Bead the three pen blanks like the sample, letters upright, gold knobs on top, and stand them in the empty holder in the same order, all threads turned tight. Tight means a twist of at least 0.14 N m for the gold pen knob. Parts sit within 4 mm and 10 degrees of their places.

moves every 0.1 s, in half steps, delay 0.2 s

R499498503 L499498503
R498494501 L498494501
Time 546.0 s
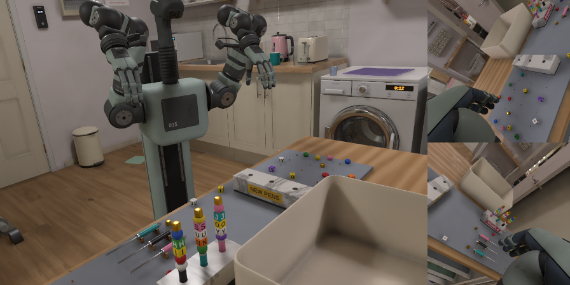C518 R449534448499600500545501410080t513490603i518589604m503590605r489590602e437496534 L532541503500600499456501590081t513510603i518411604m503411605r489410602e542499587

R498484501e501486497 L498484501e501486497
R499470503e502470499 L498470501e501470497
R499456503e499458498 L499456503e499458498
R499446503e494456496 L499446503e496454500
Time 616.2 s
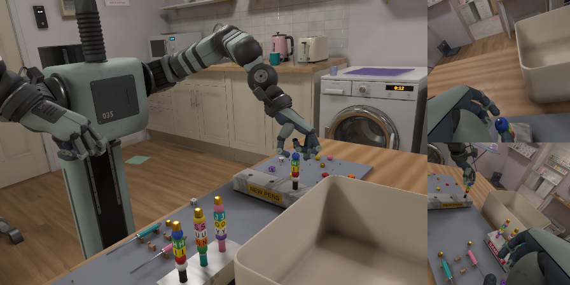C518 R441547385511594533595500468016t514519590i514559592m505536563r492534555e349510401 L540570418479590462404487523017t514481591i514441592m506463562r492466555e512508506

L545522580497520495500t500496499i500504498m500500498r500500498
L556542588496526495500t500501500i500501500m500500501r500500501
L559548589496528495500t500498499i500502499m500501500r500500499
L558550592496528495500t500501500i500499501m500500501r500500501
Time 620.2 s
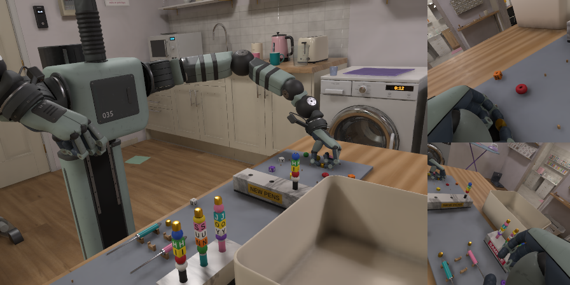C518 R441547385511594533595500468016t514519590i514559592m505536563r492534555e349510400 L573600469471591469427500569004t515475590i515452592m506463562r492466555e525529550

Lt500494498i501505497m500500497r500500497
hold
Lt500494498i501506498m500500497
Lm500500497r500500498
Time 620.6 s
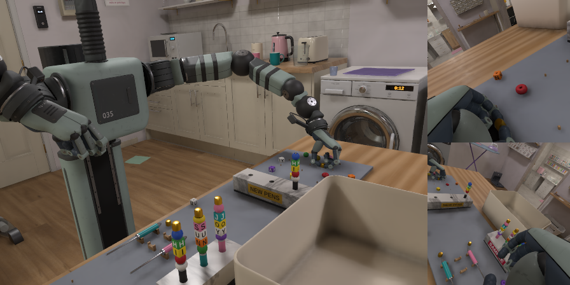C518 R441547385511594533595500468016t514519590i514559592m505536563r492534555e349510400 L573600469471591469427500569003t515474590i516452591m506463560r492466553e525529550

Lt500494498r500500498
Lm500500497r500500498
L499502503
L499494503i501506497m500500498r500500498
L496482502m500500498
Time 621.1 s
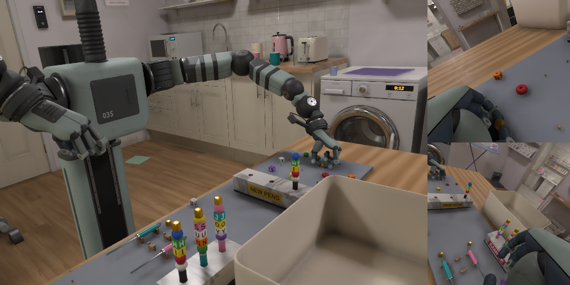C518 R441547385511594533595500468016t514519590i514559592m505536563r492534555e349510400 L573600469471591469427500569003t515473590i515453591m506463556r492466550e525529550

L492460493i501505497m500500498r500499498
L482442477499500498500t501497499i501503498m500499498
L463436447498500496500i500503499m500499500
L446438420498500496500m500500501r500499501
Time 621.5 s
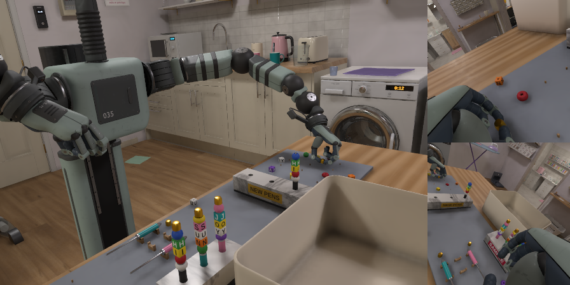C518 R441547385511594533595500468016t514519590i514559592m505536563r492534555e349510400 L572595468471591469427500569003t515473590i515453591m506463554r492465548e525527550

L439438405497500495500t500497499m500501502r500500501
L438438403497500495500m500501502
L437440406497500495500
L438440408497500495500e488472435
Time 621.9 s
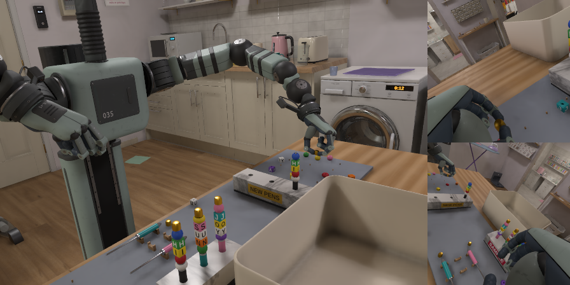C518 R441547385511594533595500468016t514519590i514559592m505536563r492534555e349510401 L561582450474591468427504569003t515473590i515453592m506463555r492465549e524520545

L440440407497500495500e485476427
L443444414498500496500
L454454431498500496500
L468468453498500496500
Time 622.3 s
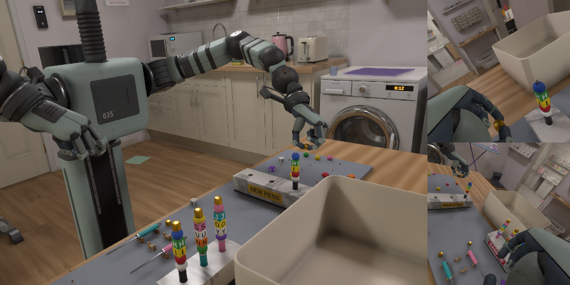C518 R441547385511594533595500468016t514519590i514559592m505536563r492534555e349510401 L549569430477591466428507569003t515473590i515453592m506463556r492465549e522513531

L483484479
hold
hold
hold
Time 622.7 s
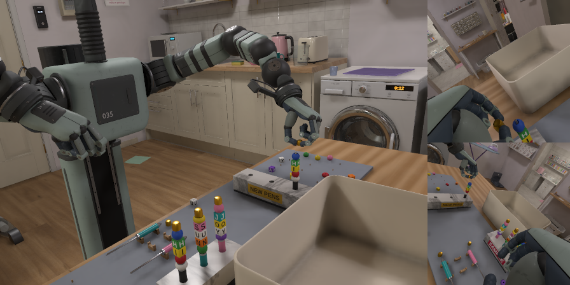C518 R441547385511594533595500468016t514519590i514559592m505536563r492534555e349510401 L543564421479592466428509569002t515473590i515453592m506463556r492465549e519509522

hold
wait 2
L503500505
hold
hold
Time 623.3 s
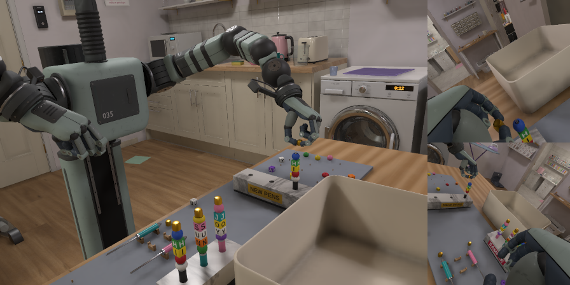C518 R441547385511594533595500468016t514519590i514559592m505536563r492534555e349510401 L543564421479592466428509569002t515473590i515453592m506463556r492465549e519509522

hold
L489498490501500497500
L479500479505500496500
L478502477505500496500
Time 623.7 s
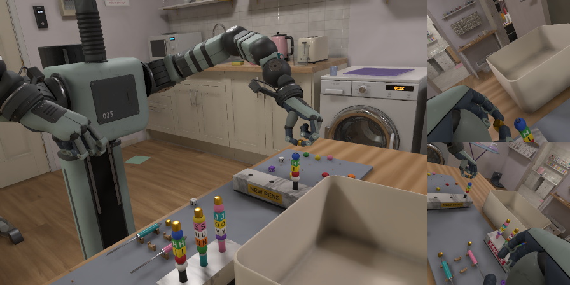C518 R441547385511594533595500468016t514519590i514559592m505536563r492534555e349510401 L544564421479592466428509569002t515473590i515453592m506463556r492465549e519509522

L483504484503500496500
L492506493
L498508501502500499500t500499500r500500501
Li500501500r500500501
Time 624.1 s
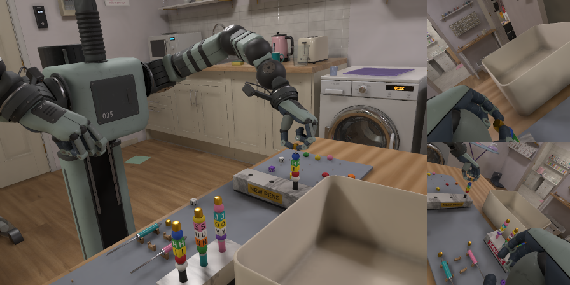C518 R441547385511594533595500468016t514519590i514559592m505536563r492534555e349510401 L540565417482593468428509569002t515473590i515453592m506463556r492465549e517508517

L499500503500500500500t500501500i500499500r500500499
Lt500503500i499495500m500500502r500500501
Lt500506500i499491500m500500504r500501503
L500500504t499507502i499490500m500500504r500501505
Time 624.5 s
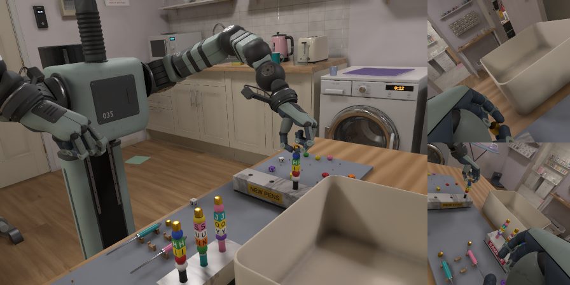C518 R441547385511594533595500468016t514519590i514559592m505536563r492534555e349510401 L540566417482593469428509569001t515473590i516454591m506463556r492465550e516508516

Lt499505500m500500504r500501504
Lt499501500r500500503
L499498503m499500502
Lt500499500
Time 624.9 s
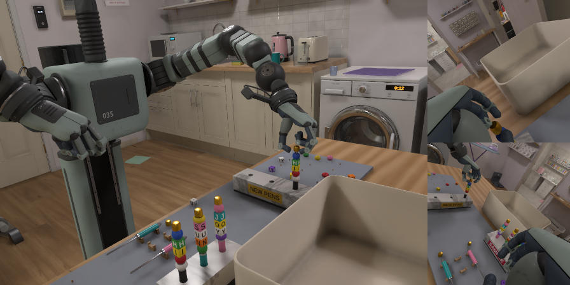C518 R441547385511594533595500468016t514519590i514559592m505536563r492534555e349510401 L540566417482593469428509569013t514479591i515444591m506463560r492466553e516509516

hold
Lm500500501
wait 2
Rt500498504i499503504
Rt500491511i498512511
Rt500479514i499523512
Rt500475510i500523508
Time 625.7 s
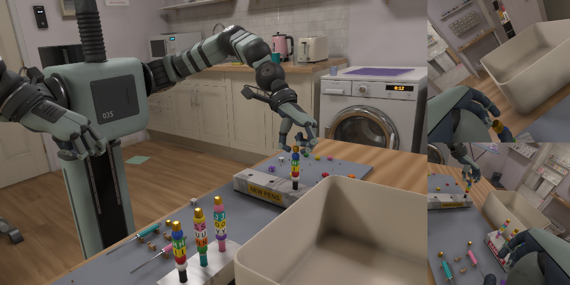C518 R441547385511594533595500468016t514519591i514560593m505536563r492534555e349510401 L540566417482593469428509569013t514478590i514443591m505463562r492466555e516509516

Rt500480503i501517501
Rt499489499
Rt498495498
Rt499497499
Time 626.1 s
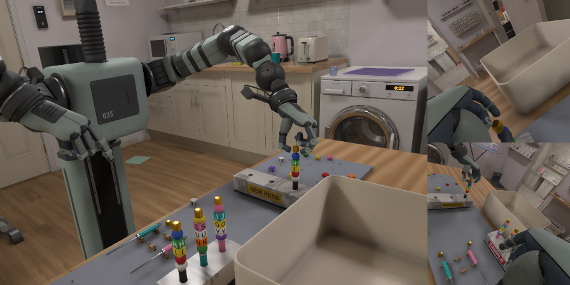C518 R441547385511594533595500468054t514495605i513586605m505536563r492534555e349510401 L540566417482593469428509569013t514478590i514443591m505463562r492466555e516509516

hold
Rt500499500
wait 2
R523508511501502497500t500508502i500492502 L500498504501486502500i500501500
R551518518505504496500t500511502i500488502 L500498504503470501500
